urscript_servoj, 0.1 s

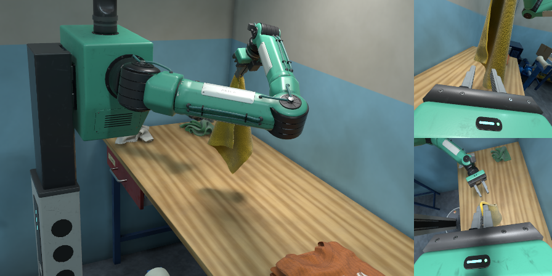R joints 82 39 -62 111 105 -74 -18, 522 -36 1295, 0 66 -75, 100 0 0, 3. L joints 32 56 -57 114 139 -22 -85, 520 105 1080, 30 -95 -12, -95 -30 -1, 36. Torso joints 780. Base. Camera -349 -1418 1696, 45 81 -37, 89 -46 6
servoj([1.4314, 0.6813, -1.0810, 1.9443, 1.8349, -1.2991, -0.3123]) # right
rq_move(248) # right
servoj([0.5611, 0.9830, -0.9901, 1.9956, 2.4293, -0.3891, -1.4910]) # left
rq_move(172) # left
set_torso([0.780])
set_base([0.000, 0.000, 0.0000])

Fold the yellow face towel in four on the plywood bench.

servoj([1.4322, 0.6811, -1.0810, 1.9453, 1.8339, -1.2983, -0.3099]) # right
rq_move(244) # right
servoj([0.5858, 0.9520, -1.0345, 2.0225, 2.3819, -0.2952, -1.4407]) # left
set_base([0.000, 0.000, 0.0003])
